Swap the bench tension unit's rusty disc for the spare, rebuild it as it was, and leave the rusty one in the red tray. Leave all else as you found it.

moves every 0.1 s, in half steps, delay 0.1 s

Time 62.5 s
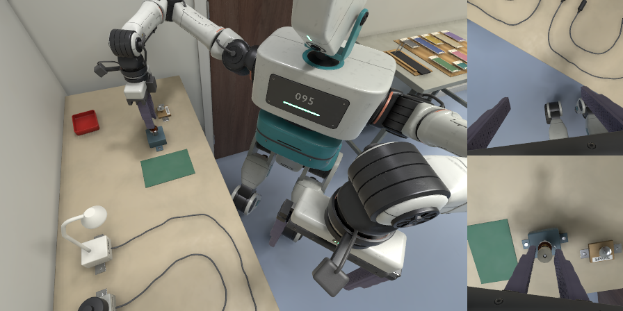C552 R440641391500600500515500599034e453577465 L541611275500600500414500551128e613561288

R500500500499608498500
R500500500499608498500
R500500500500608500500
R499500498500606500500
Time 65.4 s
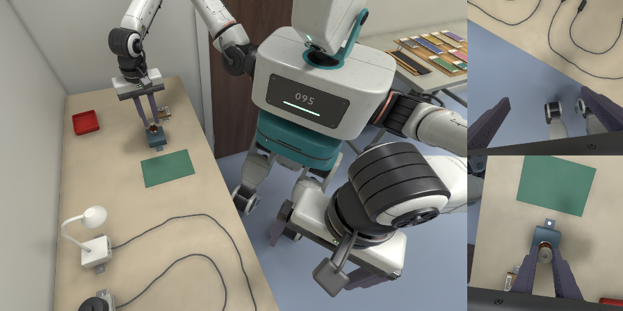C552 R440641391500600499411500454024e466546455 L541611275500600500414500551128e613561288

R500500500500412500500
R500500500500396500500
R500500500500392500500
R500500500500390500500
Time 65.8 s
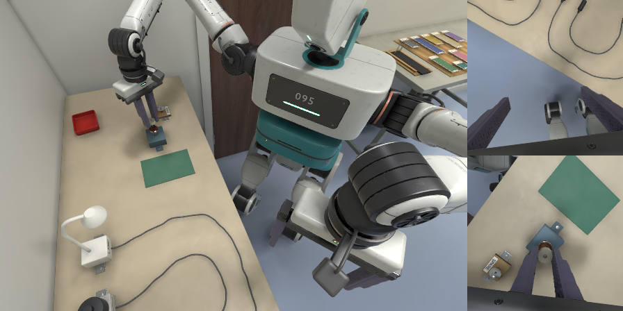C552 R440641391500600500458500409024e462555460 L541611275500600500414500551128e613561288

R500500500500392500500
R500500500498392501500
R500500500498390501500
R500500500500390500500
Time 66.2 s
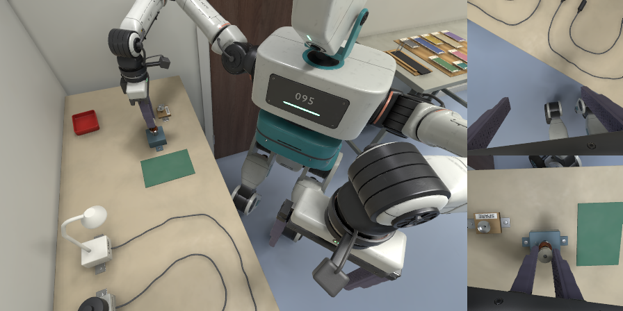C552 R440641391500600500529500404024e458562463 L541611275500600500414500551128e613561288

R500500500500392500500
R500500500498392501500
R500500500498392501500
R500500500500392500500
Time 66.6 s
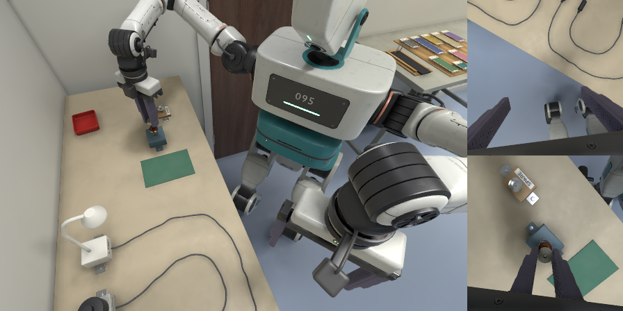C552 R440641391500600499595500467024e455571465 L541611275500600500414500551128e613561288

R500500500500390500500
R500500500500390500500
R500500500500392500500
R500500500498392501500
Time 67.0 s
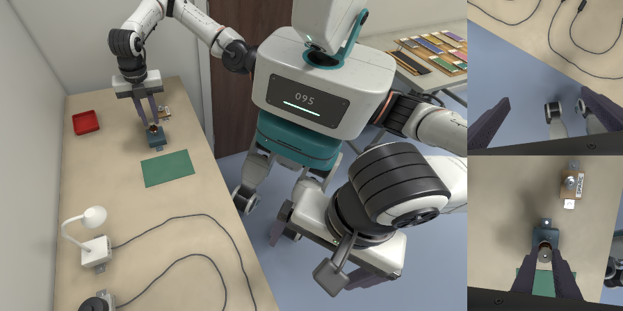C552 R440641391501600500587500549024e453576465 L541611275500600500414500551128e613561288

R500500500498390501500
R500500500499390503500
R500500500498392501500
R500500500500392500500
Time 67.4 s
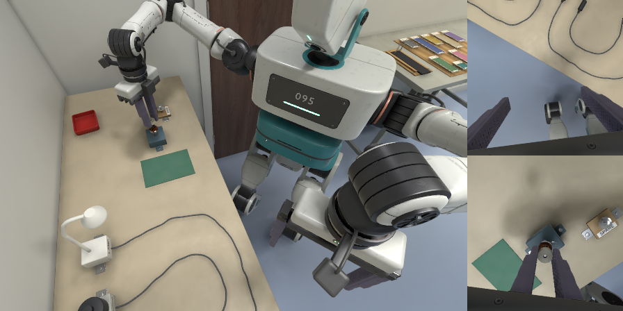C552 R440641391500600500522500597024e452579465 L541611275500600500414500551128e613561288

R500500500500390500500
R500500500498390501500
R500500500498392501500
R500500500500392500500
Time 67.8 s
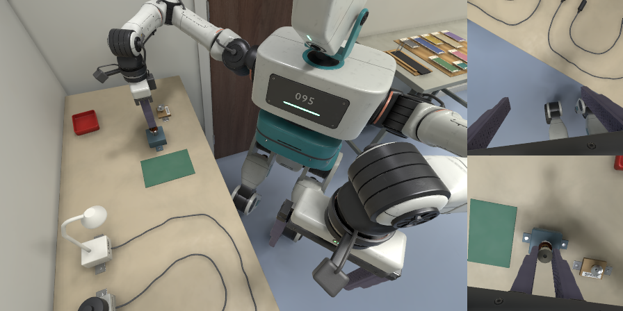C552 R440641391500600499443501582024e451581465 L541612275500600500414500551128e613561288

R500500500500398500500
R500500500500436500500
hold
hold
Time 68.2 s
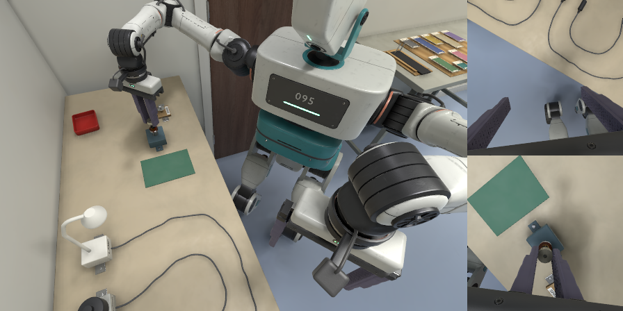C552 R440641391501600500407501536024e451583464 L541611275500600500414500551128e613561288

hold
R500500500500500500510
hold
hold
hold
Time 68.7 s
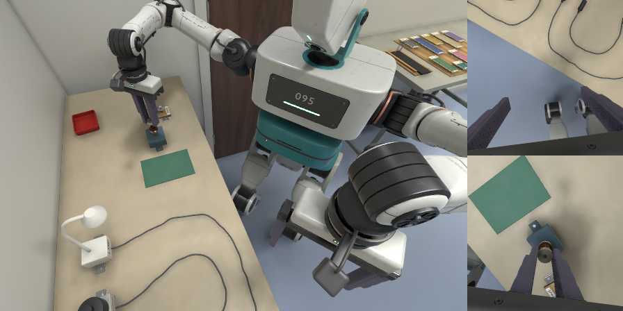C552 R440641391501600500407501536034e451583464 L541611275500600500414500551128e613561288

R500500500500524500500
R500500500500566500500
R500500500500592500500
R500500500500600500500
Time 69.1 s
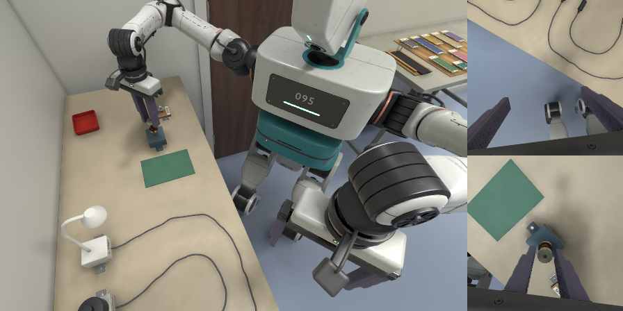C552 R440641391500600500423501564034e451582465 L541611275500600500414500551128e613561288

R500500500500602500500
R500500500500602500500e502494499
R500500500499602498500
R500500500499602498500
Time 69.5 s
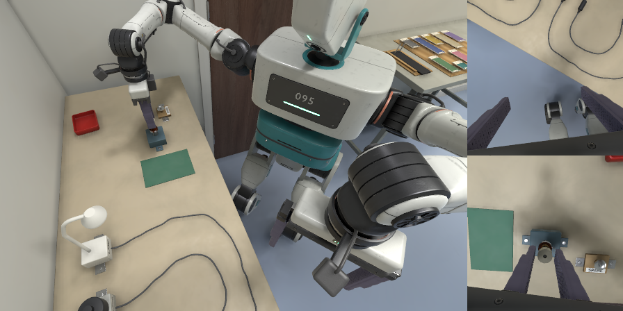C552 R440641391500600500481500598034e452580465 L541612275500600500414500551128e613561288

R500500500500602500500
R500500500500602500500
R500500500500602500500
R500500500499602498500e503494501
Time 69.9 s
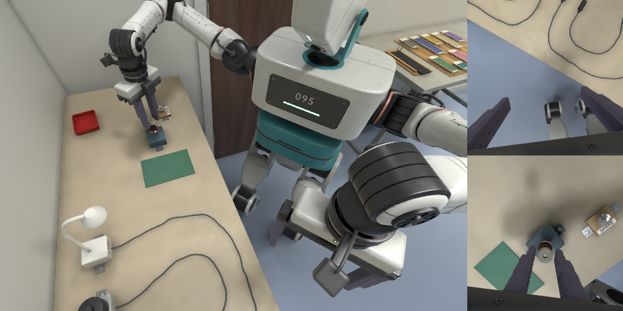C552 R440641391500600500564500577034e453576465 L541611275500600500414500551128e613561288

R500500500499602498500
R500500500500602500500
R500500500500602500500
R500500500500602500500
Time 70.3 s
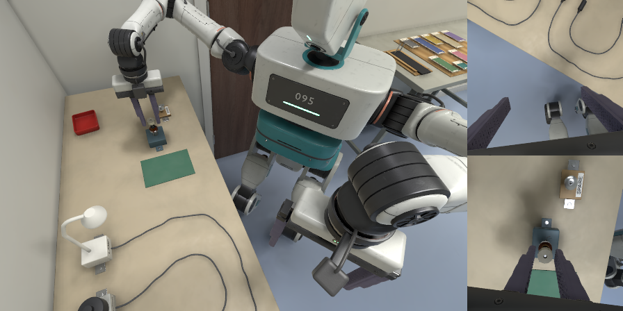C552 R440641391500600500600500510034e454574465 L541611275500600500414500551128e613561288

R500500500500602500500
R500500500499602498500
R500500500499602498500
R500500500500602500500
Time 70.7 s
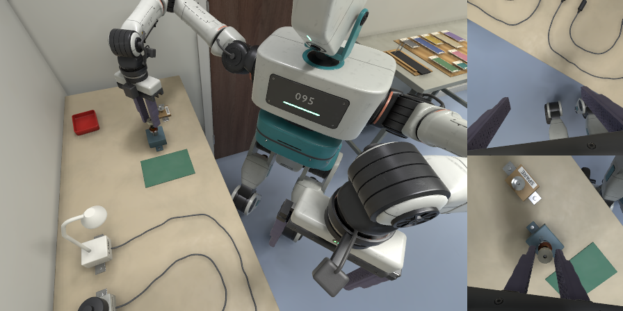C552 R440641391500600499577499436034e456568464 L541611275500600500414500551128e613561288

R500498500500602500500e515462491
R500500500500602500500
R500500500500602500500
R500500500499600498500
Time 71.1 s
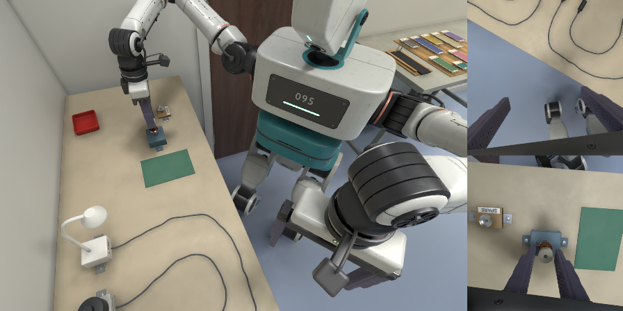C552 R440641391500600500510500400034e460560462 L541612275500600500414500551128e613561288

R500500500499600498500
R500500500500602500500
R500500500500602500500
R502498499500602500500
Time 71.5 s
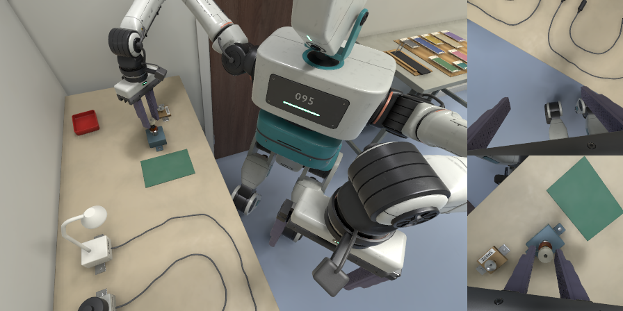C552 R440641391500600499437500422034e464551459 L541611275500600500414500551128e613561288

R500500500501578497500
R500500500499536498500
R499500498500510500500
hold
